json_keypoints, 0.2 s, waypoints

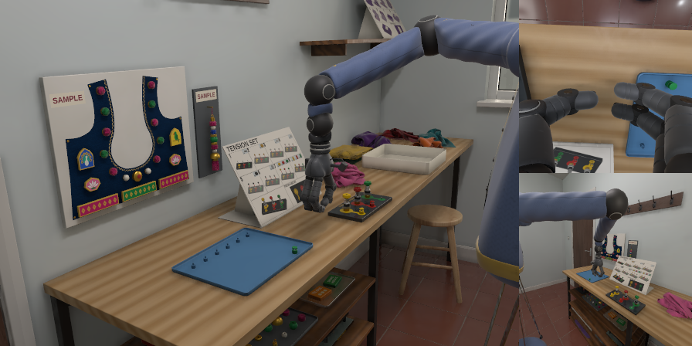R 697 -238 97, 0 -1 -100, -3 100 -1, 18, tips 0 -21 158, 15 20 160, -15 19 160. Camera 3 915 581, 61 -75 -26, -78 -62 -4
{"arm": {"points": [697.5, -237.6, 217.2, 697.8, -257.5, 97.4, 696.7, -219.2, 97.1], "thumb": [0.0, -21.2, 158.3], "index": [15.2, 20.1, 160.1], "middle": [-15.2, 19.2, 159.8]}}

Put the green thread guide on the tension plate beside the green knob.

{"arm": {"points": [700.5, -186.7, 213.8, 701.0, -205.9, 93.8, 699.8, -167.6, 93.8], "thumb": [0.0, -22.0, 158.3], "index": [15.2, 20.2, 160.0], "middle": [-15.2, 18.9, 159.7]}}
